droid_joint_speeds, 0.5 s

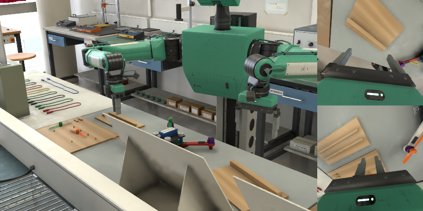R joints 84 54 -78 115 -91 97 92, 521 -250 111, -1 0 -100, 52 86 0, 28. L joints 105 63 -96 102 98 -95 -143, 564 383 171, 0 0 -100, -3 -100 0, 110. Torso joints 598. Base. Camera 1688 824 680, -76 -56 -33, -58 81 -4

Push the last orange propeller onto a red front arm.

[-0.03, 0.14, 0.03, -0.56, -0.07, -0.03, -1.24, 0.75, 0.00, 0.00, 0.00, 0.00, 0.00, 0.00, 0.00, 0.00, 0.000, 0.000, 0.000, 0.000]
